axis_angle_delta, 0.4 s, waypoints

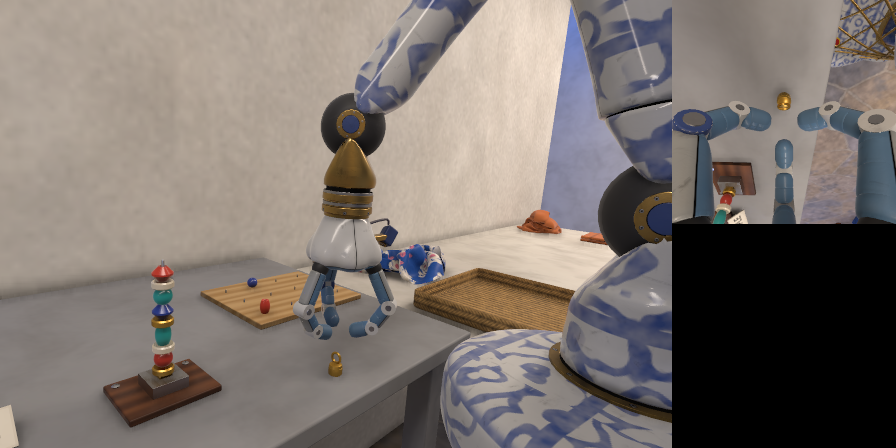R 311 198 56, 1 1 -100, -95 31 0, 28, tips 0 -22 133, 19 11 132, -19 11 133. Base. Camera -72 486 272, 80 -58 -16, -57 -82 7

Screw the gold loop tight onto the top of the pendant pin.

position: 0.0 -0.2 -5.7; rotation: 0.00 0.00 1.00 3.0; gripper: 2.8; thumb: 0.0 0.1 -0.1; index: 0.0 0.0 0.0; middle: 0.0 0.0 0.0
base: 0.0 0.0 0.0
